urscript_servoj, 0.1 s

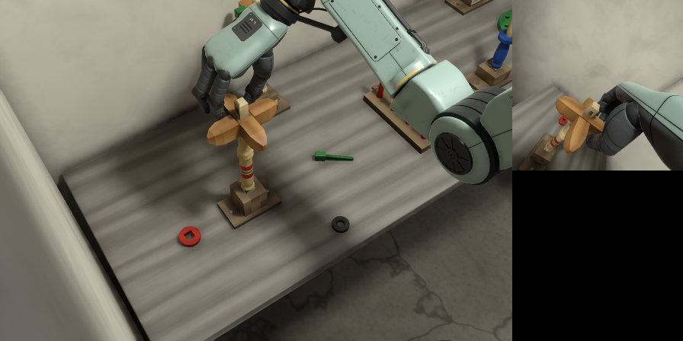R joints 0 22 87 48 -98 -77, 604 164 260, 7 19 -98, 3 98 19, 35, tips 19 29 148, 31 83 150, 8 83 150, -13 49 79. Torso joints 777. Camera 52 462 925, 51 -31 -81, -56 -83 -4
servoj([-0.0005, 0.3869, 1.5108, 0.8428, -1.7162, -1.3433])
rq_move(177)
set_thumb([0.019, 0.029, 0.148])
set_index([0.031, 0.083, 0.150])
set_middle([0.008, 0.083, 0.150])
set_ring([-0.013, 0.049, 0.079])
set_torso([0.777])

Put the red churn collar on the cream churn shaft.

servoj([-0.0005, 0.3886, 1.5168, 0.8437, -1.7213, -1.3376])
set_index([0.031, 0.084, 0.150])
set_ring([-0.013, 0.049, 0.080])
